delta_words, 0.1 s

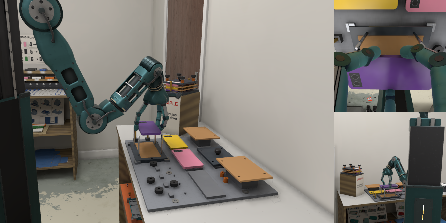R -36 304 1001, 0 100 1, -25 1 -97, 68, tips 0 -25 153, 22 13 153, -65 38 155. Base. Camera 425, 1 24 97, 100 -3 0

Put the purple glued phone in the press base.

R right 1 down 11 away 1 tipaway 0 close 15t500503499i498499500m508495502 B500500500
